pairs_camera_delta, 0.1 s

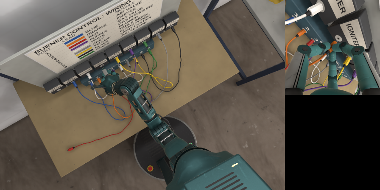R -187 -115 1120, -39 -58 72, 58 -76 -29, 9, tips 0 -15 152, 7 4 149, -13 8 152. Base. Camera 1281, 0 -13 -99

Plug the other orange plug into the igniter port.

position x=-3 y=-5 z=+1 rotation rx=-0.1 ry=+0.1 rz=+0.0 grip=-9 thumb thumb_x=+0 thumb_y=+5 thumb_z=-2 index index_x=+0 index_y=-1 index_z=+0 middle middle_x=+6 middle_y=-6 middle_z=-4 | base forward=+0 left=+0 turn_left=+0.0
